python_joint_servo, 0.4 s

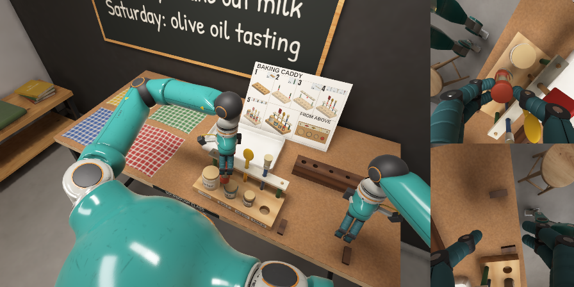R joints 82 102 -49 123 106 -90 -131, 390 -348 168, -1 0 -100, -100 7 1, 60, tips 0 -39 145, 12 38 146, -12 38 146. L joints 113 46 -61 115 -76 101 128, 379 33 205, -1 1 -100, 85 52 0, 25, tips 0 23 145, 12 -18 146, -12 -20 146. Torso joints 419. Base. Camera -83 -200 828, 61 35 -71, 50 -86 0
right.servo_j([1.429, 1.782, -0.863, 2.144, 1.851, -1.570, -2.286])
right.gripper.move(0.060)
right.move_thumb(0.000, -0.039, 0.145)
right.move_index(0.012, 0.038, 0.146)
right.move_middle(-0.012, 0.038, 0.146)
left.servo_j([1.972, 0.801, -1.058, 2.002, -1.325, 1.765, 2.226])
left.gripper.move(0.025)
left.move_thumb(0.000, 0.023, 0.145)
left.move_index(0.012, -0.018, 0.146)
left.move_middle(-0.012, -0.020, 0.146)
torso.move(0.419)
base.move(0.000, 0.000, 0.000)

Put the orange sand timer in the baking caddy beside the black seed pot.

right.servo_j([1.428, 1.783, -0.864, 2.144, 1.852, -1.568, -2.288])
right.gripper.move(0.061)
right.move_thumb(0.000, -0.040, 0.145)
left.servo_j([2.050, 0.574, -1.121, 1.790, -1.373, 1.740, 2.354])
left.gripper.move(0.010)
left.move_thumb(0.000, 0.011, 0.141)
left.move_index(0.012, -0.010, 0.144)
left.move_middle(-0.012, -0.010, 0.143)
